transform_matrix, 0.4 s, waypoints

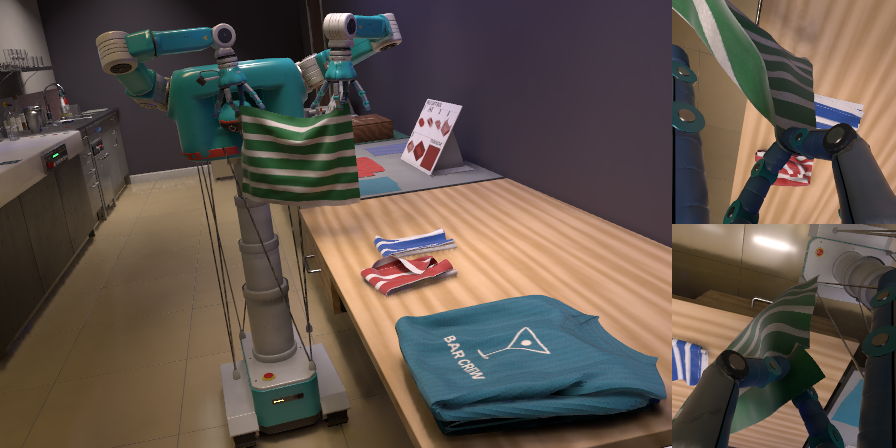R 304 -25 1193, 5 7 -100, -82 58 0, 0, tips 0 -4 119, 83 0 119, 0 4 120, -79 0 121. L 486 240 1183, -5 -8 -100, -82 57 -1, 0, tips 0 8 121, 83 0 119, 0 -2 117, -76 0 122. Base. Camera 2122 -172 1357, -94 21 -29, 24 96 -11
right matrix: -0.576 -0.815 0.054 0.304 -0.812 0.579 0.073 -0.025 -0.091 -0.002 -0.996 1.193; gripper: 0.000; thumb: 0.000 -0.004 0.119; index: 0.083 0.000 0.119; middle: 0.000 0.004 0.120; ring: -0.079 0.000 0.121
left matrix: -0.572 -0.819 -0.046 0.486 -0.815 0.574 -0.080 0.240 0.092 -0.008 -0.996 1.183; gripper: 0.000; thumb: 0.000 0.008 0.121; index: 0.083 0.000 0.119; middle: 0.000 -0.002 0.117; ring: -0.076 0.000 0.122
base: 0.000 0.000 0.000

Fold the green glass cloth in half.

right matrix: -0.577 -0.815 0.050 0.308 -0.812 0.579 0.073 -0.025 -0.089 0.002 -0.996 1.193; thumb: 0.000 0.016 0.103; index: 0.085 0.000 0.117; middle: 0.000 -0.027 0.090
left matrix: -0.572 -0.819 -0.050 0.490 -0.815 0.574 -0.080 0.240 0.094 -0.004 -0.996 1.181; thumb: 0.000 -0.015 0.103; index: 0.085 0.000 0.118; middle: 0.000 0.023 0.092; ring: -0.075 0.000 0.122
base: 0.009 0.000 -0.033
